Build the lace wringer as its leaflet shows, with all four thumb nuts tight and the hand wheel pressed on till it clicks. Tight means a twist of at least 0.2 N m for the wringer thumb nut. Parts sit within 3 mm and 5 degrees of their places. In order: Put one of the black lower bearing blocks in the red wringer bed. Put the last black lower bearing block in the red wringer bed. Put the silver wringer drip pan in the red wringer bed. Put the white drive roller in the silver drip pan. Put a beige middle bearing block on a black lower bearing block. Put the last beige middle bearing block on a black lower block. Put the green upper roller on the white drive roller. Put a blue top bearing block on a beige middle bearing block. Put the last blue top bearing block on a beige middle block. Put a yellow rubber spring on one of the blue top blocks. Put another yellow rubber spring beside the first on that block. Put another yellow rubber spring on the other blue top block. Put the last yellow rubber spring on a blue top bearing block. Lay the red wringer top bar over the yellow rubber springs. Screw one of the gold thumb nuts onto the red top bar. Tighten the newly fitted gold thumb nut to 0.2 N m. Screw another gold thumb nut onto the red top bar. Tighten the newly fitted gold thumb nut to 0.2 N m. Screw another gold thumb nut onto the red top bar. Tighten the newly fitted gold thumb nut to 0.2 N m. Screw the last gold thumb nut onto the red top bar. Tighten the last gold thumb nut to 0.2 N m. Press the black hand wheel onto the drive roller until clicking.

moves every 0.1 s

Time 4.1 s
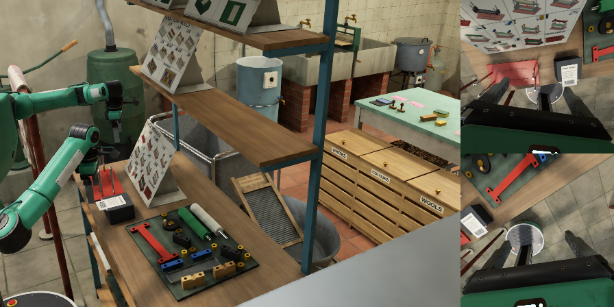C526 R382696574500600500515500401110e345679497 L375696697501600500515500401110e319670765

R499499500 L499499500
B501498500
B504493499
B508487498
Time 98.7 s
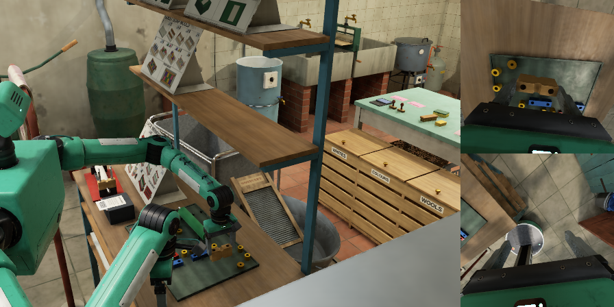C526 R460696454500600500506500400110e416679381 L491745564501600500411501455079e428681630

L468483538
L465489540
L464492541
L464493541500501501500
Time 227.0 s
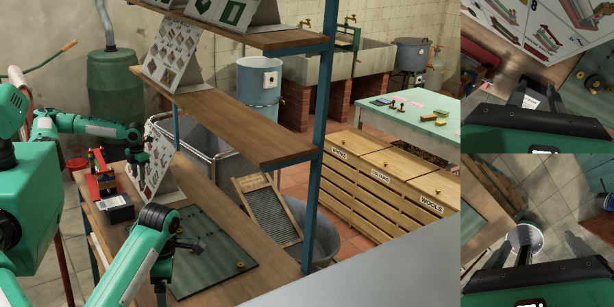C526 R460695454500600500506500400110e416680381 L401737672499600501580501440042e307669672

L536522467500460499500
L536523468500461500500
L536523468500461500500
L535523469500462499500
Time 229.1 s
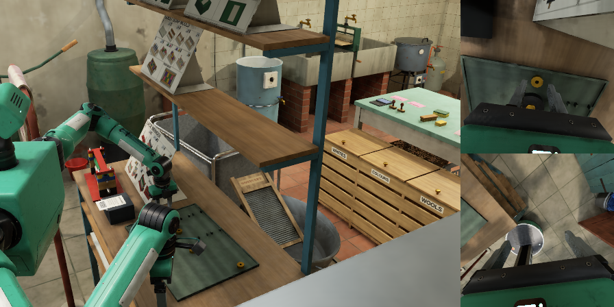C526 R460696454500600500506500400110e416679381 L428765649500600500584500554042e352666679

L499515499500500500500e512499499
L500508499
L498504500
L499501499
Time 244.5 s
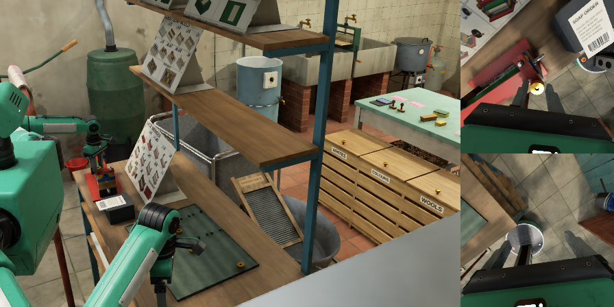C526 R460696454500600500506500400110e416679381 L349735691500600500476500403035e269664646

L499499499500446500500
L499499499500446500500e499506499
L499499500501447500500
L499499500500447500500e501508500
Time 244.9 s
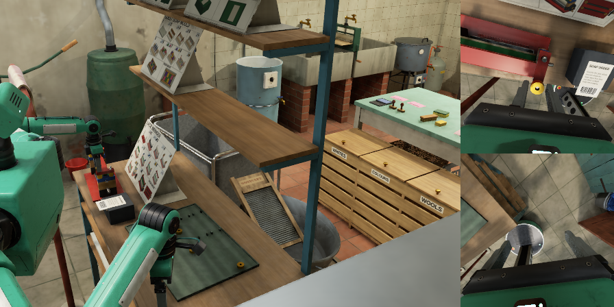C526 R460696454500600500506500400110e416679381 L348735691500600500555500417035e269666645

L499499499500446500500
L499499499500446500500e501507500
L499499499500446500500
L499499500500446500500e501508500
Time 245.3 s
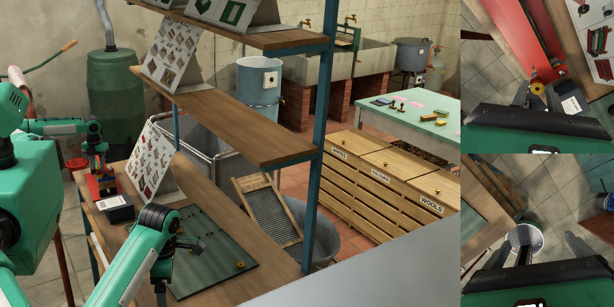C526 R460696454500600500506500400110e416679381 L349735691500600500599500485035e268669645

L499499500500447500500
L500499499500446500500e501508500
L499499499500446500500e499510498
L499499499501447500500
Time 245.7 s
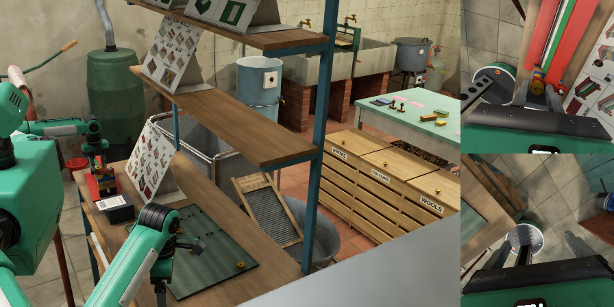C526 R460696454500600500506500400110e416679381 L349735691500600500578500563035e268673644

L499499500501447500500e502508500
L499499500500446500500
L499499499500449500500e501510499
L499499499500461500500
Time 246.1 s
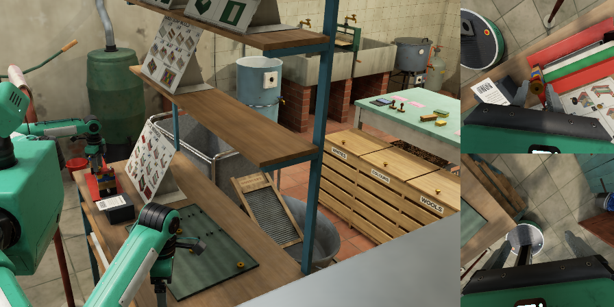C526 R460696454500600500506500400110e416679381 L349735691500600500508500600035e269677644

L499499499500477500465
L499499499500495500500
L499499499500511500500
L499499500500529500500e500497501
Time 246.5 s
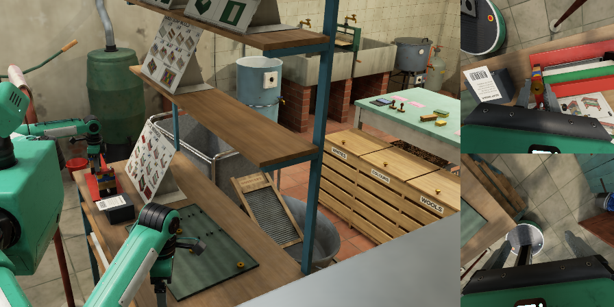C526 R460696454500600500506500400110e416679381 L349735691500600500492500600026e269676644

L499499500500544500500
L499499500500551500500e499493501
L499499499500552499500
L499499499500551500500e499491501
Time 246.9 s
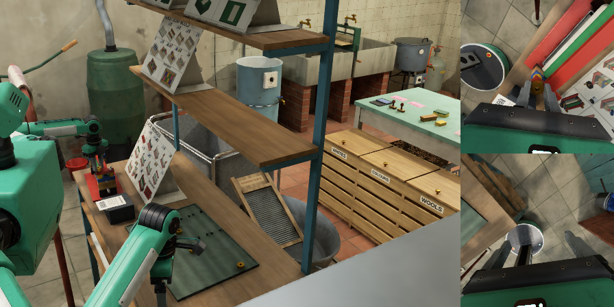C526 R460696454500600500506500400110e416679381 L349735691500600500563500577026e268674644

L499499499500551500500e501493502
L499499499500551500500
L499499499500551500500e501492502
L499499499500551500500e502496502
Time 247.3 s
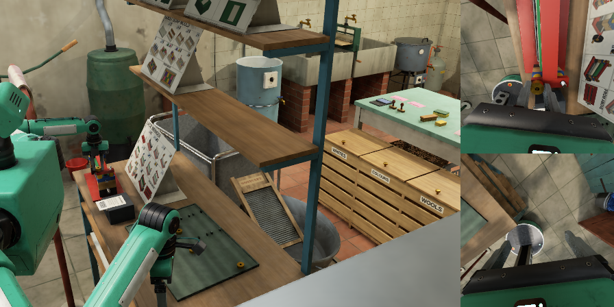C526 R460696454500600500506500400110e416679381 L349735691500600500600500509026e268670645

L499499499500551500500
L499499499499551500500e501493502
L499499499499551500500
L499499499500551500500e502496502
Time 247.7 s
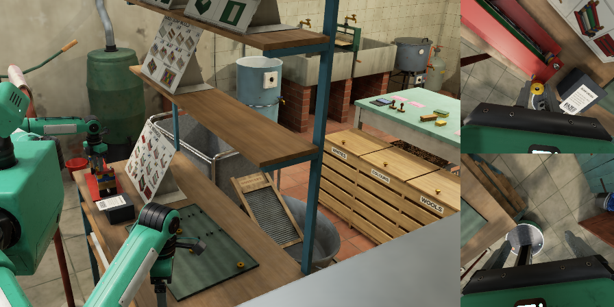C526 R460696454500600500506500400110e416679381 L349735691500600500577500436026e269667645

L499499499500551500500
L498499499500551500500e500497500
L498499499500551500500
L498499499499552500500e502495502
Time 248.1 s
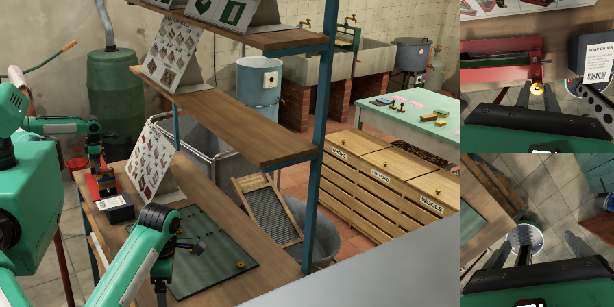C526 R460696454500600500506500400110e416680381 L349735691500600501519501402026e269665646

L498499499499552500500
L498499499499551500500e501496501
L498499499500551500500
L498499499499551500500e501496501
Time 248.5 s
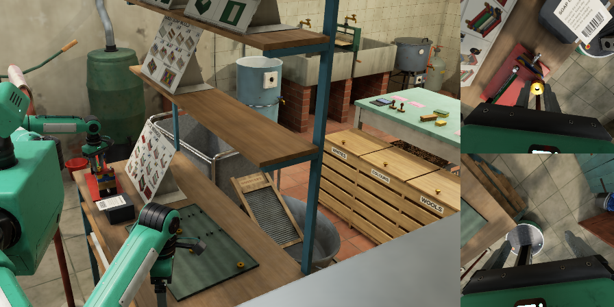C526 R460696454500600500506500400110e416679381 L349735691500600501435501424026e269663646

L498500499499551500500
L499500499500551500500e502497502
L499500499500551500500
L499500500500551500500e502497502
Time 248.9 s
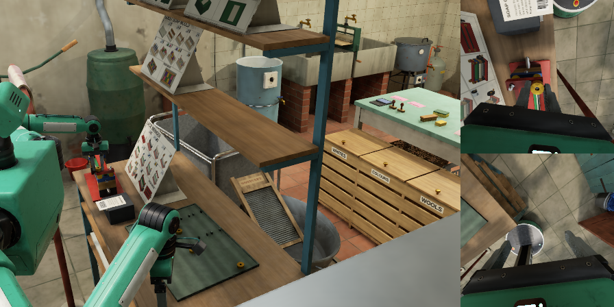C526 R460695454500600500506500400110e416679381 L349735691500600500400500492026e269661646

L498500500500552500500
L498500500500551500500e500498500
L499500499500547500500
L499500499500529500500
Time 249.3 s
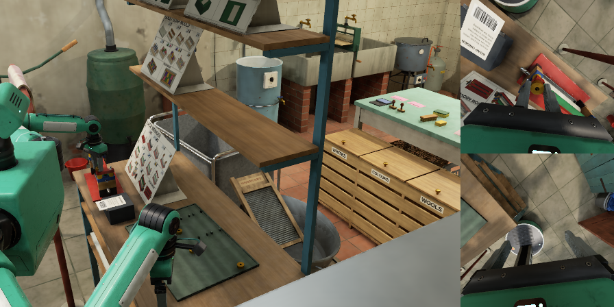C526 R460696454500600500506500400110e416680381 L349735691500600501423500564026e269660646

L499500499500510500500
hold
hold
L499499499500494500515
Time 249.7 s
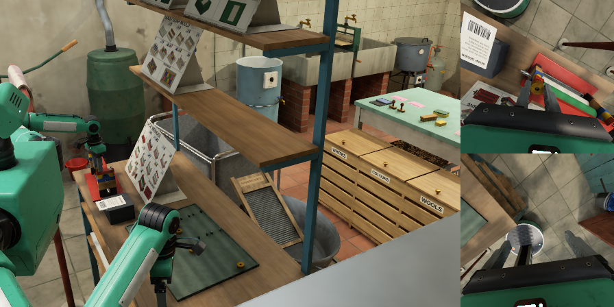C526 R460696454500600500506500400110e416680381 L349735691500600501429500570026e270659646

L499499499500485500509e501504501
L499499500500469500500
L499500500500454500500e501504501
L499500499500447500500
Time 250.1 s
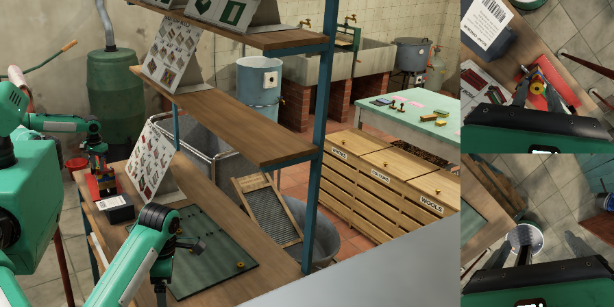C526 R459696454500600500506500400110e416679381 L349735691500600500405500532035e270660646

L499499499500446500500e500505500
L499498499500446500500
L499499499500446500500e500505500
L499499499500447500500
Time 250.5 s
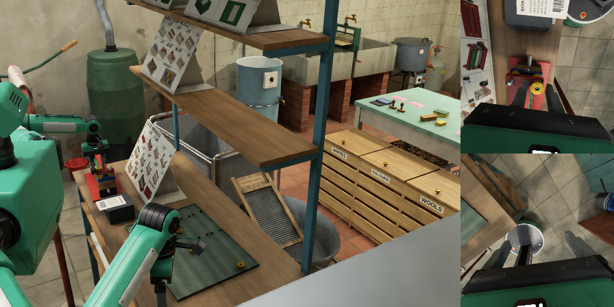C526 R460696454500600500506500400110e416679381 L349735691500600500413500452035e269662646

L499499500500447500500e500504501
L499499500500446501500e500507500
L499499499500446501500
L499500499500446500500e500503500
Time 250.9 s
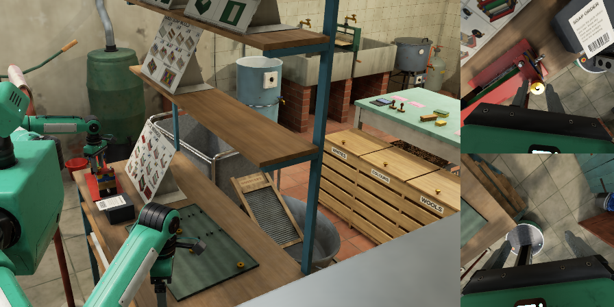C526 R460695454500600500506500400110e416679381 L349735691500600500476500403035e269664646

L499500499501446500500e499505499
L499499500501446500500e501507500
L499498500500446500500
L499499499500447500500e499506499
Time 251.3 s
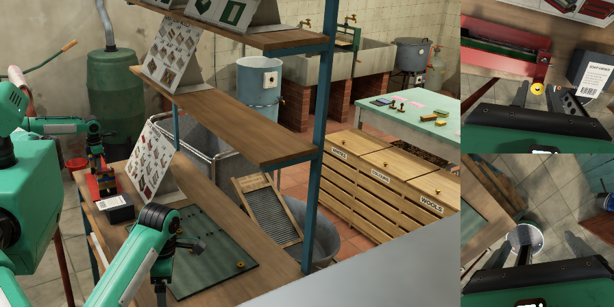C526 R460695454500600500506500400110e416679381 L349735691500600501547500412035e269666646

L499500499500447500500
L499499499500446500500e501509500
L500499500500446500500
L499499500500447500500e499506499
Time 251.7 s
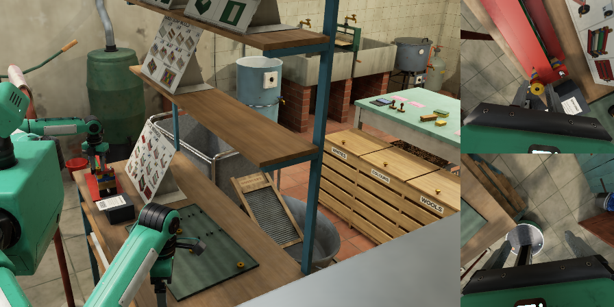C526 R460696454500600500506500400110e416679381 L349735691500600500599500485035e269669645

L499499499500447500500e500508499
L499499499501446500500
L499499499501446500500e500507499
L499499499500446500500
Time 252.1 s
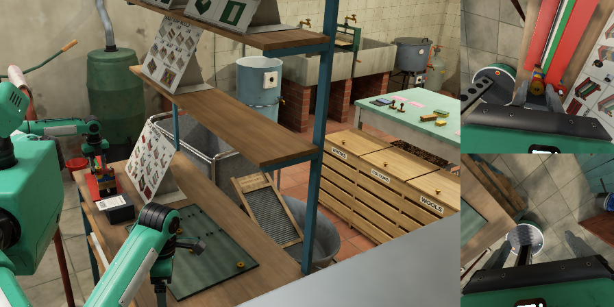C526 R460696454500600500506500400110e416679381 L349735691500600500578500563035e269672645

L499499500500447500500e500509499
L499499500500447500500e501512499
L499499499500449500500
L499499499501461500500e501508499
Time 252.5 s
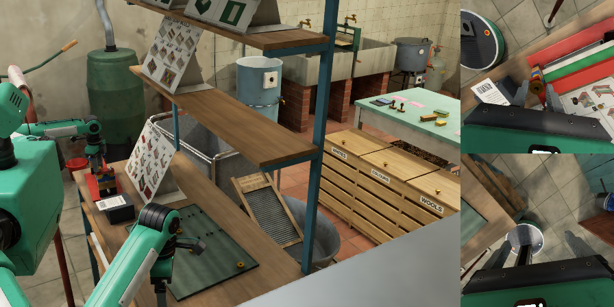C526 R460696454500600500506500400110e416679381 L349735691500600500508500600035e269676644

L499499499501477500465
L499499499500494500500
L499499500500510500500
L499499500500530500500
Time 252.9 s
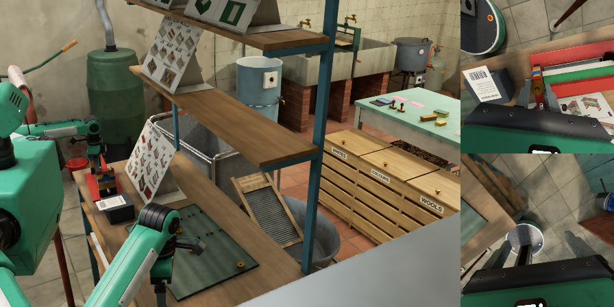C526 R460696454500600500506500400110e416679381 L349735691500600500495500600026e269677644

L499500500500545500500e500491502
L499500500500550500500e501494502
L499500500500551500500
L499500500499552500500e500491502
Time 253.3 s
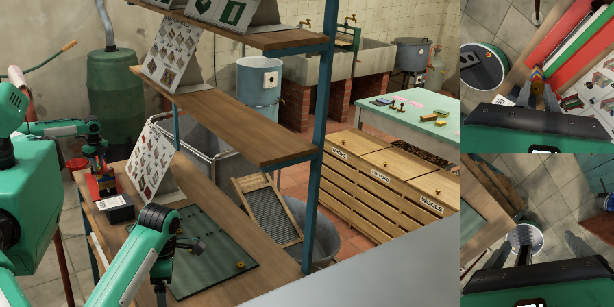C526 R460696454500600500506500400110e416679381 L349735691500600501563500578026e269673645

L499500500499552500500
L499500500500551500500e500494501
L499500500500551500500
L499500500500552500500e500494501
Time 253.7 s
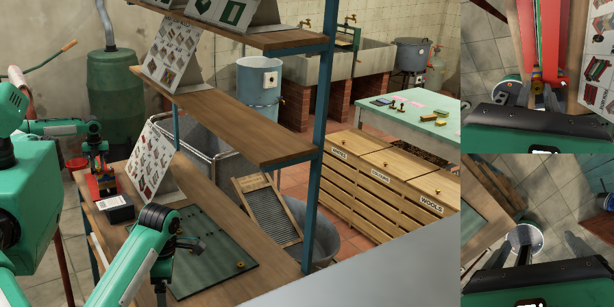C526 R460696454500600500506500400110e416679381 L349735691500600500600500509026e269670645

L499500500500551500500
L499500500500551500500e502496502
L499500500499551500500
L499500500499551500500e501494502
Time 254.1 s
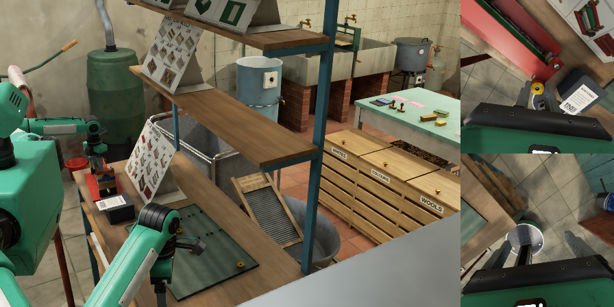C526 R460696454500600500506500400110e416679381 L349735691500600500577500436026e269667645

L499500500500551500500
L499500500500551500500e501497501
L499500500500551499500
L499500500500551499500e500496500
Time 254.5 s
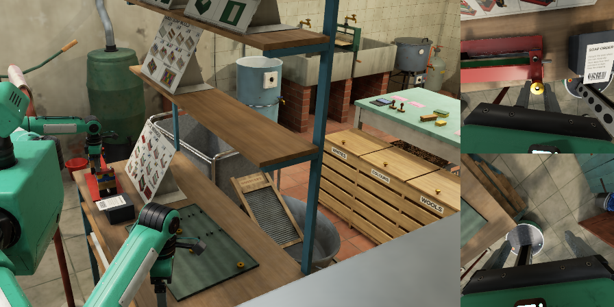C526 R460695454500600500506500400110e416679381 L349735691500600500509500400026e269665646

L499500500500552500500
L499500500500552500500e502496502
L499500500500551500500
L499500500500551500500e502498502
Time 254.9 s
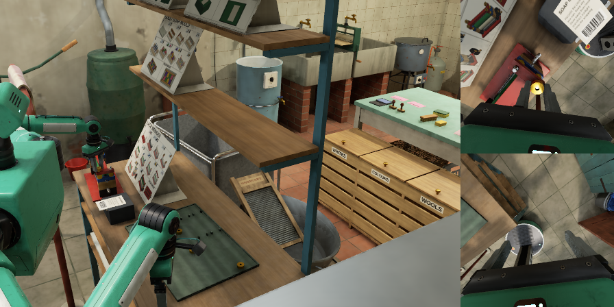C526 R460696454500600500506500400110e416679381 L349735691500600500435501424026e269663646

L499500500500551500500
L499500500500551500500e502498502
L499500500500551500500
L499500500500551500500e501496501
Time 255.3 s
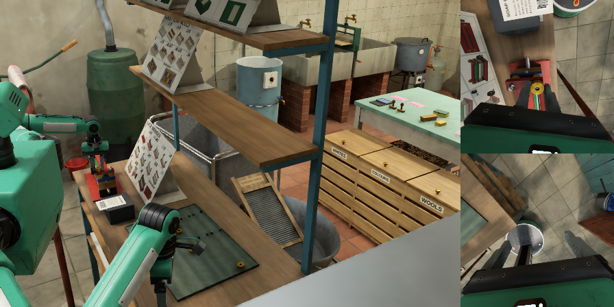C526 R460696454500600500506500400110e416679381 L349735691500600500400500492026e269661646

L499500500500551500500
L499500500500551500500e501498501
L499500500500548500500
L499500500500529500500
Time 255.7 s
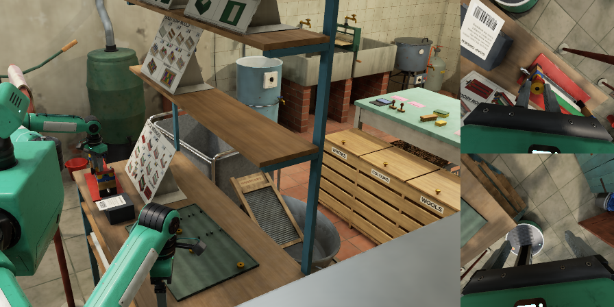C526 R460696454500600500506500400110e416679381 L349735691500600501423500564026e270659647

L499500500500510500500
hold
hold
L499500500500494500514e501503501
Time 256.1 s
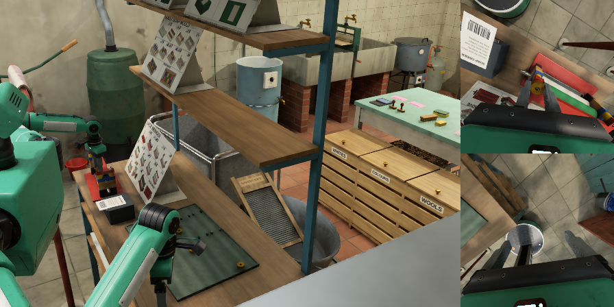C526 R460696454500600500506500400110e416679381 L349735691500600501429500570026e270659647

L499500500500485500509
L499500500500469500500e500505500
L499499499500454500500
L499499499500448500500e501503501
